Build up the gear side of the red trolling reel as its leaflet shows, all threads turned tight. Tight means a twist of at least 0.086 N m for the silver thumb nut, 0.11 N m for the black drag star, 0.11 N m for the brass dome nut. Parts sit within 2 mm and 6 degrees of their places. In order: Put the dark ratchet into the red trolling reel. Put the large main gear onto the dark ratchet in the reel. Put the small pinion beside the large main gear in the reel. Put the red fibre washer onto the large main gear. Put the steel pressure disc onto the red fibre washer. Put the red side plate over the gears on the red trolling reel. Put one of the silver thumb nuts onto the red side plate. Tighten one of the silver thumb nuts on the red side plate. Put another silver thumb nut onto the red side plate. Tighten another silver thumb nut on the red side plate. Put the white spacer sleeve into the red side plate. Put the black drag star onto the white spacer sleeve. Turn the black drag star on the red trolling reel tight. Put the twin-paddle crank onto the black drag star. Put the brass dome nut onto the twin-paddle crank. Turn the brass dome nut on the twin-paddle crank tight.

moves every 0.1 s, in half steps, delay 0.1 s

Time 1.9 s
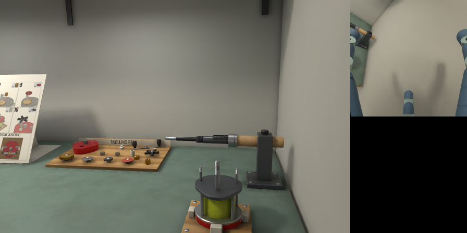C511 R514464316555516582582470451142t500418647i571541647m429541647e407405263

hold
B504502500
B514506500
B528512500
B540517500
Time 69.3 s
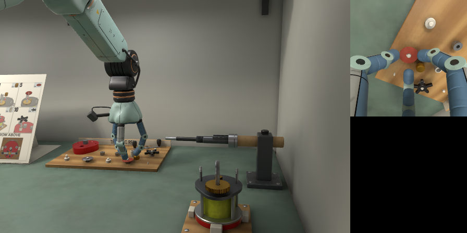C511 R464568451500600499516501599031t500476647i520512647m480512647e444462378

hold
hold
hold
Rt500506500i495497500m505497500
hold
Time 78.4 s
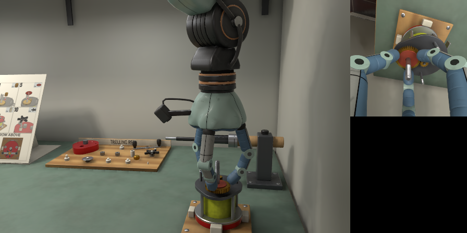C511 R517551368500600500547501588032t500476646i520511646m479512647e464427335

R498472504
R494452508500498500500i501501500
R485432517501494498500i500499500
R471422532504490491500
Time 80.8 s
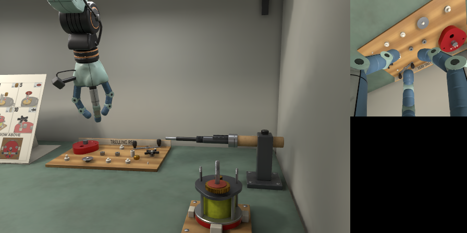C511 R442541449500599514464487592032t500476646i521512647m479512647e432437365

R455582540471490499500
R466574528485492499500
R475564519494494499500
R488546510
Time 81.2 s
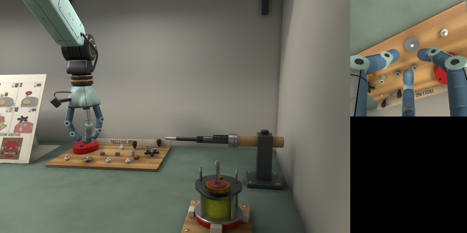C511 R434558456500600499458501591032t500476646i521512647m479512647e429456378

R496532504
R499518502
hold
hold
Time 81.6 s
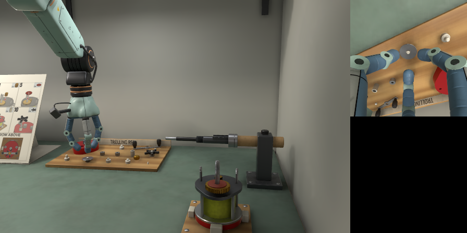C511 R433563456500600499458501591032t500476646i521512647m479512647e428459380

hold
R502512501502502501500t500501501i499500500m501500500
R502526501
R502530501500502500500t500501500
R499528502
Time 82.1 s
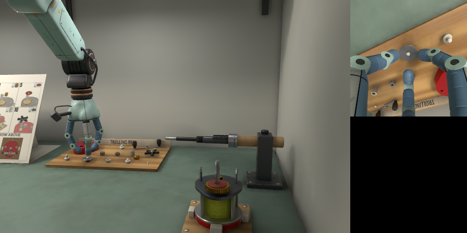C511 R433566456500600500459500591031t500477647i521512647m479512647e429461381

R499516502
hold
hold
Rt500505500i495497500m505497500
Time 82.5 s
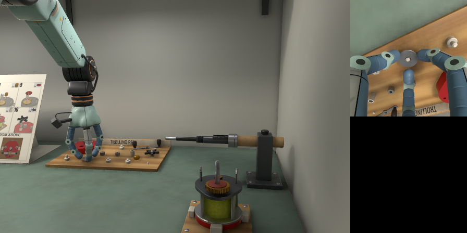C511 R433569456500600500459500591031t500477647i520512647m480512647e429462381

hold
Rt500505500i495497500m505497500
Rt500499500i499500500m505497500
Rm505497500
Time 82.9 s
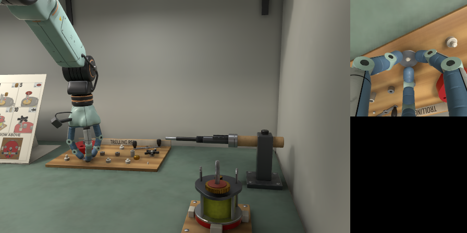C511 R433569456500600500459500591021t500481647i517509647m484509647e429462381

Ri500500499m505497499
hold
Rt500504499i494497498m505497498
Rt500507498i491495497m507496496
